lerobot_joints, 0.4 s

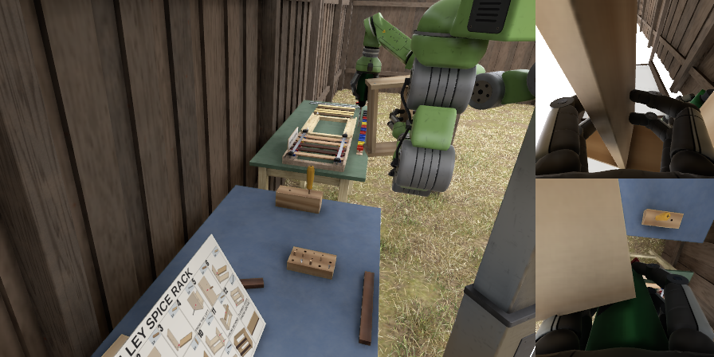R joints -10 68 27 19 123 144 74, 703 -91 476, 5 1 -100, 52 85 3, 17, tips 20 -16 144, 18 18 145, -18 18 145, -18 -18 145. L joints -41 -17 64 38 0 31 -105, 575 -203 427, 75 -56 36, 61 79 -2, 11, tips 17 12 129, 18 -14 130, -18 -13 131, -18 14 128. Torso joints 847. Base. Camera -469 806 790, 83 -35 -43, -38 -92 3
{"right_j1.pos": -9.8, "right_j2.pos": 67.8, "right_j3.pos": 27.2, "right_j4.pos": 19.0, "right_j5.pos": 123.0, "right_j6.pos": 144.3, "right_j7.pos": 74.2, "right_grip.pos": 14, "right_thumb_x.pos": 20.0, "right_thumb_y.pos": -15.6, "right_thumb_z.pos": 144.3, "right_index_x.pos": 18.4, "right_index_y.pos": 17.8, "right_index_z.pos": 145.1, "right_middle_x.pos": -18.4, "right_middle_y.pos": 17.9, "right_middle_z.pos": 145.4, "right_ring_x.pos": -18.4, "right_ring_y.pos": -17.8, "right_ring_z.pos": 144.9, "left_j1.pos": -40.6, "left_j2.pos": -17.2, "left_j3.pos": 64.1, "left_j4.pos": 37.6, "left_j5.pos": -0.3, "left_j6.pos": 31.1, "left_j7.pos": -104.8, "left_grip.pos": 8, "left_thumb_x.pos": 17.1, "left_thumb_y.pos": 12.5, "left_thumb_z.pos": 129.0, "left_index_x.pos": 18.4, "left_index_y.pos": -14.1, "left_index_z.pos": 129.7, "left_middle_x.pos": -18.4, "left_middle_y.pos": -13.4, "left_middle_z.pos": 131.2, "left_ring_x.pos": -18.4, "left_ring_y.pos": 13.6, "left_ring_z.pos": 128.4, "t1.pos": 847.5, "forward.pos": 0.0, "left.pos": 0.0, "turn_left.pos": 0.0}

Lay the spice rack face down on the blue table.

{"right_j1.pos": -10.1, "right_j2.pos": 65.6, "right_j3.pos": 29.5, "right_j4.pos": 19.8, "right_j5.pos": 122.2, "right_j6.pos": 144.8, "right_j7.pos": 74.3, "right_grip.pos": 2, "right_thumb_x.pos": 18.6, "right_thumb_y.pos": 12.1, "right_thumb_z.pos": 128.7, "right_index_x.pos": 18.4, "right_index_y.pos": -23.3, "right_index_z.pos": 119.0, "right_middle_x.pos": -17.4, "right_middle_y.pos": -24.1, "right_middle_z.pos": 119.4, "right_ring_x.pos": -17.4, "right_ring_y.pos": 23.2, "right_ring_z.pos": 119.9, "left_j1.pos": -40.0, "left_j2.pos": -18.0, "left_j3.pos": 65.5, "left_j4.pos": 38.3, "left_j5.pos": -4.2, "left_j6.pos": 27.9, "left_j7.pos": -99.9, "left_grip.pos": 0, "left_thumb_x.pos": 18.9, "left_thumb_y.pos": -7.7, "left_thumb_z.pos": 111.7, "left_index_x.pos": 17.4, "left_index_y.pos": 18.7, "left_index_z.pos": 91.1, "left_middle_x.pos": -20.4, "left_middle_y.pos": 20.5, "left_middle_z.pos": 101.2, "left_ring_x.pos": -19.4, "left_ring_y.pos": -17.0, "left_ring_z.pos": 114.8, "t1.pos": 847.9, "forward.pos": 7.6, "left.pos": 0.0, "turn_left.pos": 0.1}
